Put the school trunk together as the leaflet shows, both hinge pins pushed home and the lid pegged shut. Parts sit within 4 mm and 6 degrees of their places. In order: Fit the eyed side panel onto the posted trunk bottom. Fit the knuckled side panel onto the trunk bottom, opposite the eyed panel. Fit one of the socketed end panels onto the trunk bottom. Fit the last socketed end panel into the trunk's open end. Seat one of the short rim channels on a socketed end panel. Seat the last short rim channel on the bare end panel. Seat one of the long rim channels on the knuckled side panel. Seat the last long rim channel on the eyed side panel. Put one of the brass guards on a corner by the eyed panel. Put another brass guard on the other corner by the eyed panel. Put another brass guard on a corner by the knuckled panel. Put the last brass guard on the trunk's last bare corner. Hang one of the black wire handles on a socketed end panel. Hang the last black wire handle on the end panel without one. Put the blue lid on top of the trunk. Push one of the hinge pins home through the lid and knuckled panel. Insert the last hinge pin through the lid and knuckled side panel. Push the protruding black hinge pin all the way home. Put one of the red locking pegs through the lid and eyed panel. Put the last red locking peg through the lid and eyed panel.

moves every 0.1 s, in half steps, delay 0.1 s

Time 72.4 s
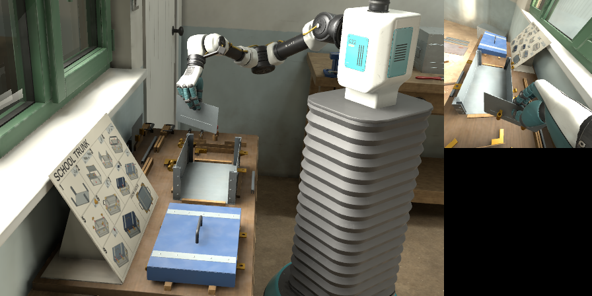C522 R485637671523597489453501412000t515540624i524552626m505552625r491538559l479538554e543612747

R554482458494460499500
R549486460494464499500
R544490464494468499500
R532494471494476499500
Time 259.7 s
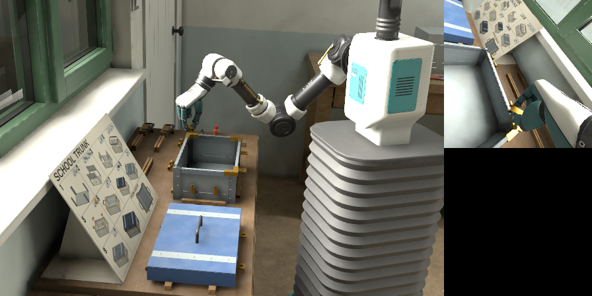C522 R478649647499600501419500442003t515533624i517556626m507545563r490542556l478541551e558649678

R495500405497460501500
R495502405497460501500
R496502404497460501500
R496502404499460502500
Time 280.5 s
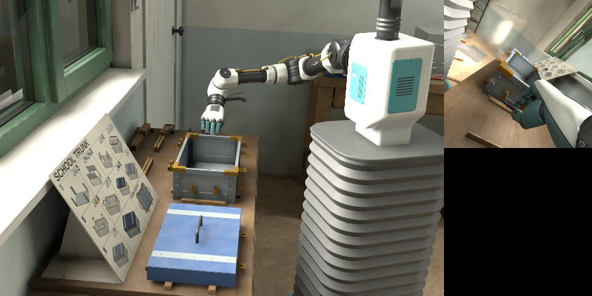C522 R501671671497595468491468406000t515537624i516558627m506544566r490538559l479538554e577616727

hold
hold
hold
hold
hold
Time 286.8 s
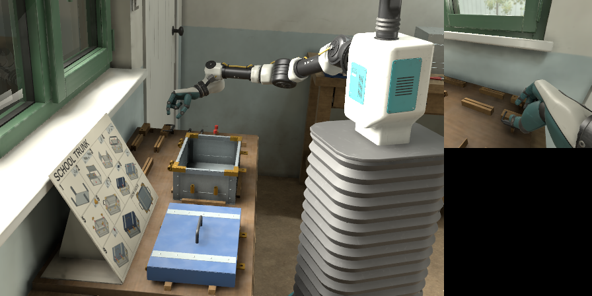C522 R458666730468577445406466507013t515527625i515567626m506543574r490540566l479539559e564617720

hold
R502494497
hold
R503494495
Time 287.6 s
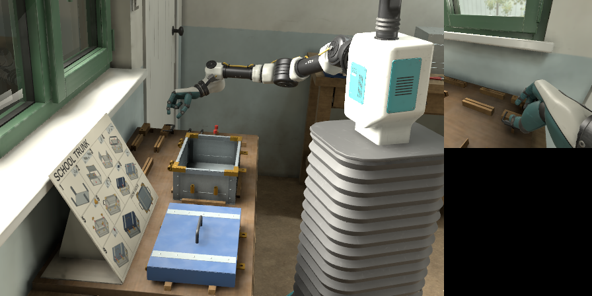C522 R458665730468577445406466507013t515527625i515567626m506543574r490540566l479539559e566617723

R501496468 B495488500
R501494465 B495487500
R499494464 B494486500
R498496466 B494487501
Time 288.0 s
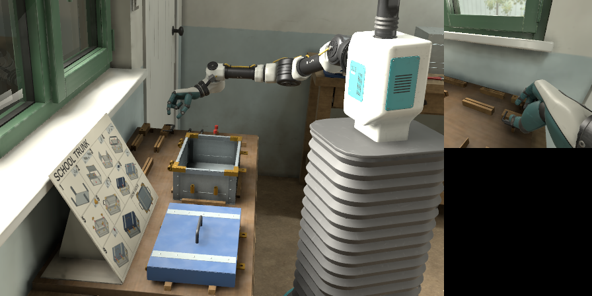C522 R458665730468577445406466507013t515527625i515567626m506543574r490540566l479539559e569618728

R501496468 B495488500
R501496472 B496490500
R501494479 B497492500
R501494484 B498495500
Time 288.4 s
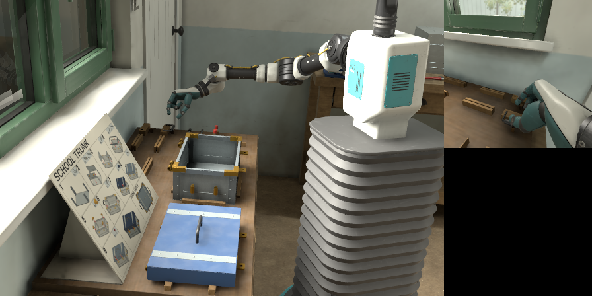C522 R458665730468577445406466507013t515527625i515567626m506543574r490540566l479539559e572619734

hold
hold
R502496497
hold
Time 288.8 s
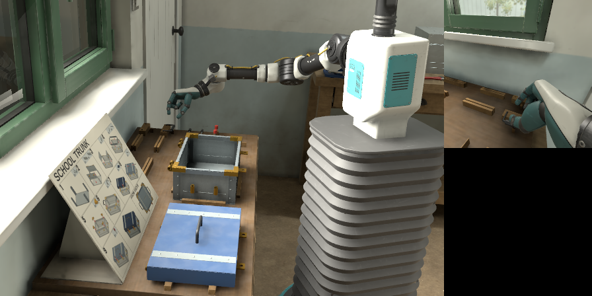C522 R458665730468577445406466507013t515527625i515567626m506543574r490540566l479539559e572619736

hold
hold
hold
hold
R499516502499498497500
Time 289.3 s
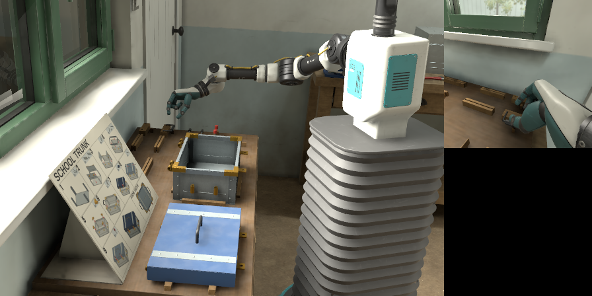C522 R458665730468577445406466507013t515527625i515567626m506543574r490540566l479539559e572619736

R494538506500496496500
R493554503500494496500
R497554498
R502544497
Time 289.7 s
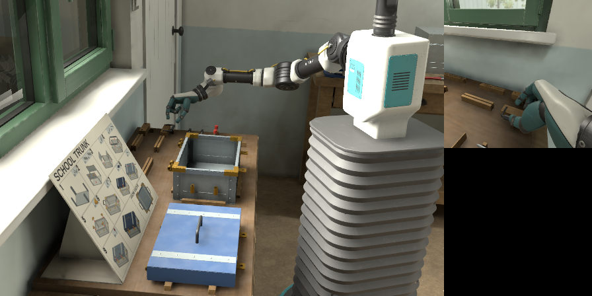C522 R457672731471578444405468505013t515527625i515567626m506543574r490540566l479539559e567623730

R504532498500500500500
R504514498
hold
hold
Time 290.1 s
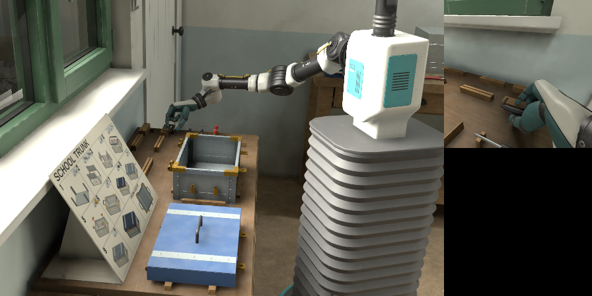C522 R457679730472578444405468504013t515527625i515567626m506543574r490540566l479539559e562625726

hold
Rt500507500i500494500
hold
Ri500494500
Rt500501499i501492499
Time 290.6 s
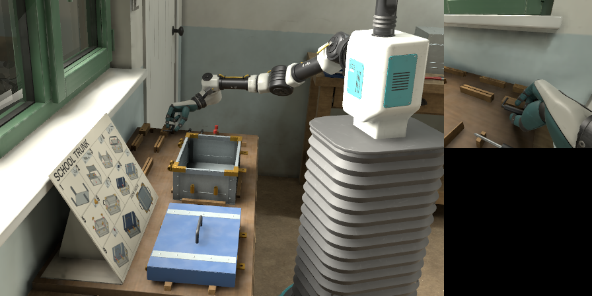C522 R457679730472578444405468504008t515531625i515565626m506543574r490540566l479539559e562625726

Ri501491499
R504498498i501491499
Ri501491499
Rt500499500i501491499
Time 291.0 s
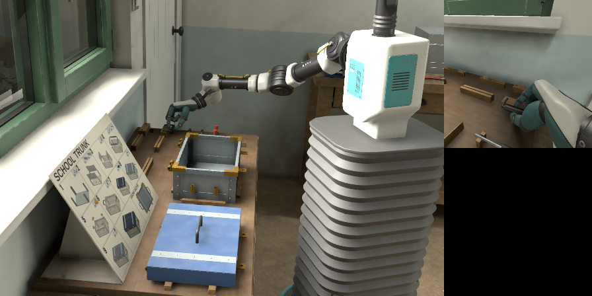C522 R457679730471578444405468504005t515531624i516560627m506543574r490540566l479539559e562625726

Rt500502500i501492498
Rt501509498i502487495m500500498r500501498l500500498
Rt501517495i503480492m500500497r500500497l501500497
Rt501518494i503480491m500500497
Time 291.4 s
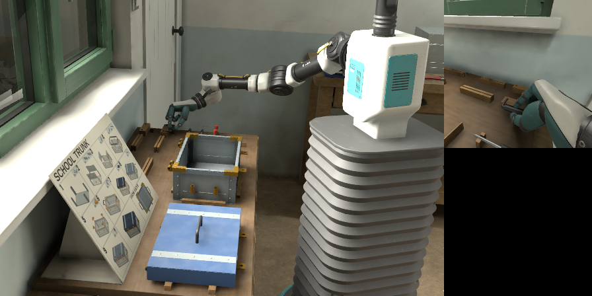C522 R457679730471578444405468504001t515533624i516555626m506543573r490540565l478539559e562625726

Rt501516495i503484494m500500497r500500497l501501497
Rt501517495i502482493m500500497r500500497
Rm500500497l500500498
Rt501517494m500500497r500500497l500500498
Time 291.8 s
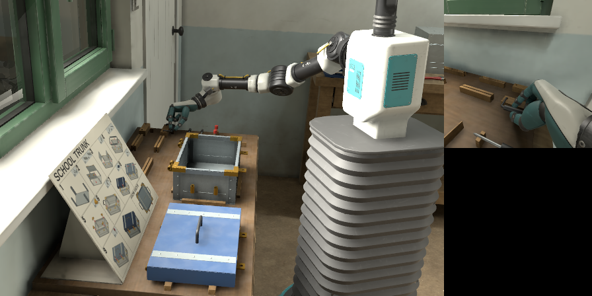C522 R457679730471578444405468504000t516534624i518555626m506543569r490540561l479540555e562625726

Rm500500497l500500498
Rt500508499r500498498l501498500
Rt500512497l501499500
Rm500500499l501499501
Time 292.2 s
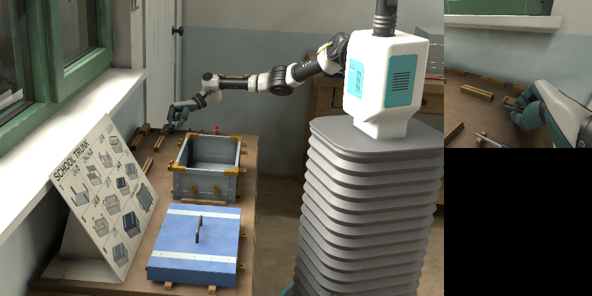C522 R457679730472578444405468504000t516534624i518555626m506543566r491540559l479540553e562625726

hold
hold
hold
Rt501513497
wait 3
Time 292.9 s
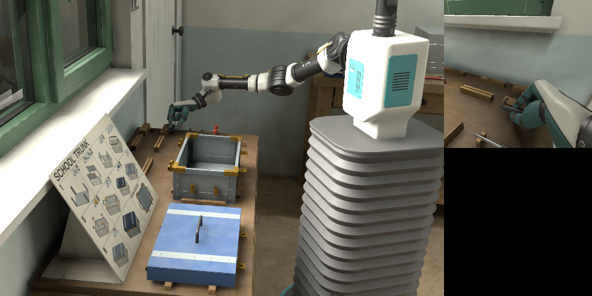C522 R457679730471578444405468504001t515533625i518554626m506543565r491538559l479538554e562625726

R504482498
R502466497
R500456496501502498500
R499456494502506497500
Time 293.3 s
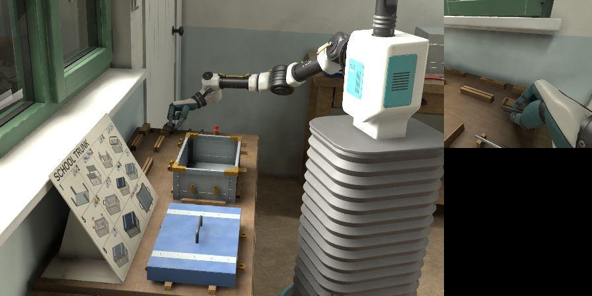C522 R457677730472578444405469504001t515532626i518553626m506543565r491538559l479538554e564625727

R490462486505514492500
R477466476509520489500
R471466468510526487500
R470464465512530489500
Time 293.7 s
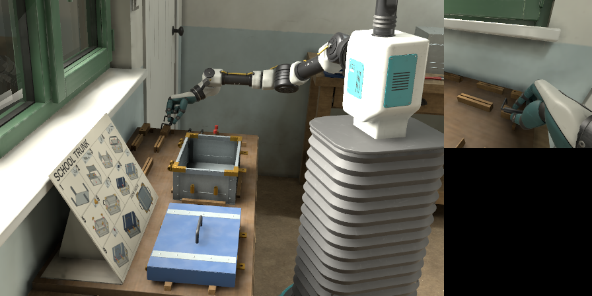C522 R454671729472581449404473510001t513532626i518552626m506543565r491538559l479538554e568625729

R476462464511532490500
R481458462512534491500
R488458462511538493500
R492460464511538493500
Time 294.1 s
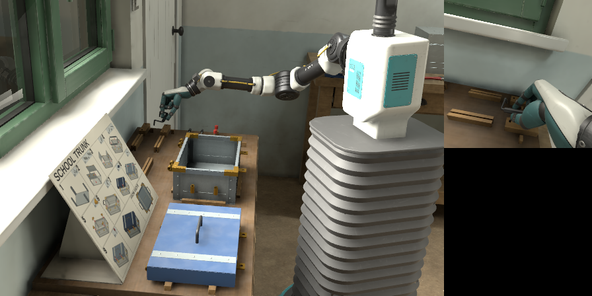C522 R449665723469587461406479528001t513532626i518552625m506543565r491538559l479538554e568631725

R496462465510540495500
R501464465509540494500
R503466464508540495500
R505468465508538495500
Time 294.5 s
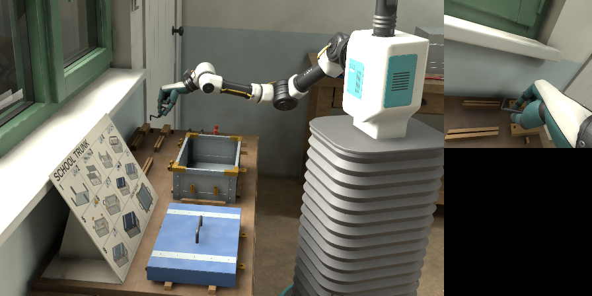C522 R448658716464590475415480550001t513532626i518552625m506543565r491538559l479538554e565638716

R508468465507538497500
R509468466507538497500
R510470469504536498500
R509476470504532498500
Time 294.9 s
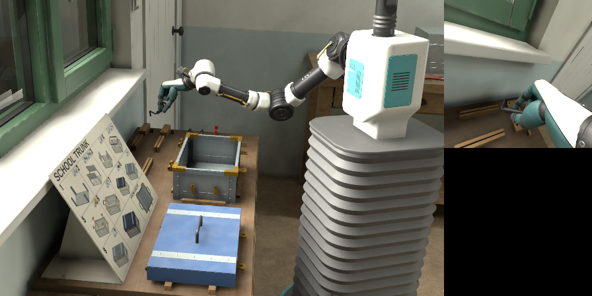C522 R448652711462592488430479569001t513532626i518552625m506543565r491538559l479538554e560643703

R508482476501526498500
R507486481501518498500
R505488489501510498500
hold
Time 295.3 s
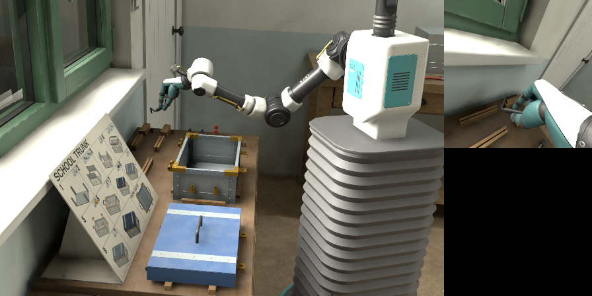C522 R449649706461592496443479580001t513532626i518552625m506543565r491538559l479538554e555645692

hold
R503496499
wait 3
R502498501
hold
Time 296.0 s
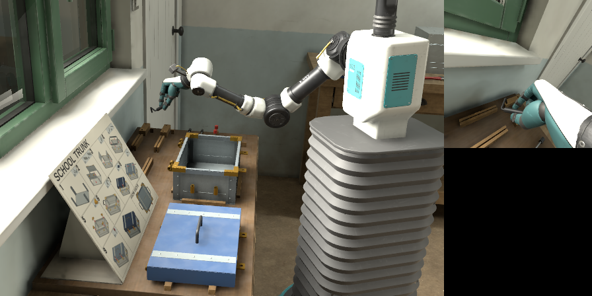C522 R450648706462592497445479581001t513532626i518552625m506543565r491538559l479538554e555645690

R502498501
hold
hold
B499501502
B497507511
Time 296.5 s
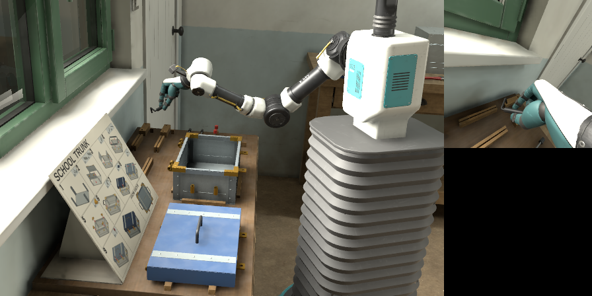C522 R449649706462592497445479581001t513532626i518552625m506543565r491538559l479538554e555645691

B494515526
B490524541
B486531554
B484537563
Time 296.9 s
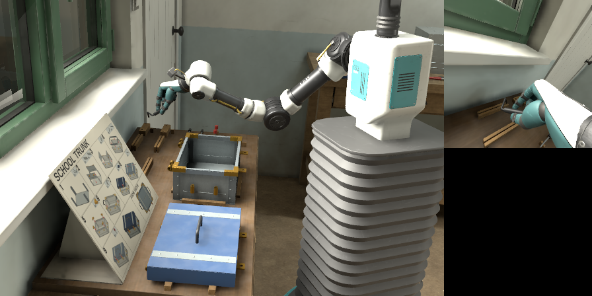C522 R448649685462592494438480576001t513532626i518552625m506543565r491538559l479538554e555645675

B482541572
B480542575
B480542574
B481540570
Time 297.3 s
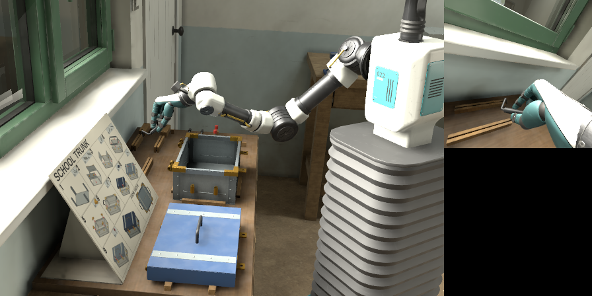C522 R452649640464592487425479563001t513532626i518552625m506543565r491538559l479538554e557645653

R501498503 B483537564
B486530554
B490523541
B494515526
